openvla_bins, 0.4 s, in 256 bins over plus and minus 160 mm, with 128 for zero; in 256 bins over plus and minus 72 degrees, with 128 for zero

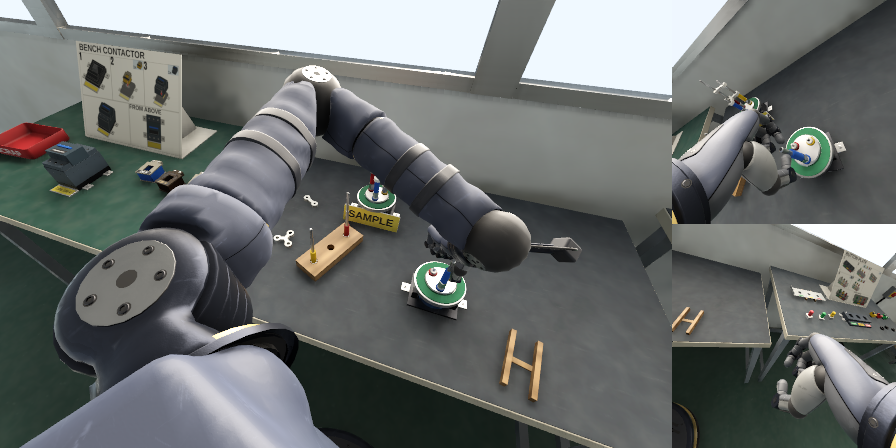R 495 383 141, -17 52 84, 76 -48 44, 11, tips 17 28 106, 18 66 108, 6 43 74, -10 40 66, -21 39 59. L 219 81 552, 1 69 72, -12 72 -68, 9, tips 18 -30 106, 18 -64 108, 6 -44 74, -10 -40 66, -21 -39 59. Base. Head 50 47. Camera 606, 0 -68 -73

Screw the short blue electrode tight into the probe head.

128 128 128 128 128 128 29 128 128 128 128 128 128 128 128 128 128 128 128 128 128 128 127 130 126 128 81 79 23 128 128 128 128 128 128 128 128 128 128 128 128 128 128 128 128 128 128 128 128
